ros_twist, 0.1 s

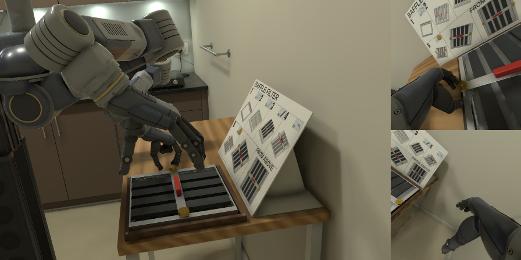R 329 -469 1138, 0 0 -100, 100 0 0, 96, tips 15 -12 123, 21 106 124, 4 106 125, -13 107 122, -28 104 102. L 361 10 909, 4 1 -100, -97 -25 -4, 33, tips 16 -24 125, 24 -74 126, 6 -69 125, -10 -40 66, -22 -39 59. Base. Camera 316 -968 1370, 14 93 -34, 98 -17 -7

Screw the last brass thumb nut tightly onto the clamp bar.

right_twist: {linear: {x: 0.004, y: -0.004, z: -0.003}, angular: {x: 0.00, y: 0.00, z: 0.00}}
right_gripper: {position: 0.096}
right_thumb: {thumb_x: 0.000, thumb_y: 0.000, thumb_z: 0.000}
right_index: {index_x: 0.000, index_y: 0.000, index_z: 0.000}
right_middle: {middle_x: 0.000, middle_y: 0.000, middle_z: 0.000}
right_ring: {ring_x: 0.000, ring_y: 0.000, ring_z: 0.000}
right_little: {little_x: 0.000, little_y: 0.000, little_z: 0.000}
left_twist: {linear: {x: 0.028, y: -0.146, z: -0.002}, angular: {x: 0.00, y: 0.00, z: 0.00}}
left_gripper: {position: 0.030}
left_thumb: {thumb_x: 0.000, thumb_y: 0.000, thumb_z: 0.000}
left_index: {index_x: 0.000, index_y: 0.000, index_z: 0.000}
left_middle: {middle_x: 0.000, middle_y: 0.000, middle_z: 0.000}
left_ring: {ring_x: 0.000, ring_y: 0.000, ring_z: 0.000}
left_little: {little_x: 0.000, little_y: 0.000, little_z: 0.000}
cmd_vel: {linear: {x: 0.000, y: 0.000}, angular: {z: 0.00}}
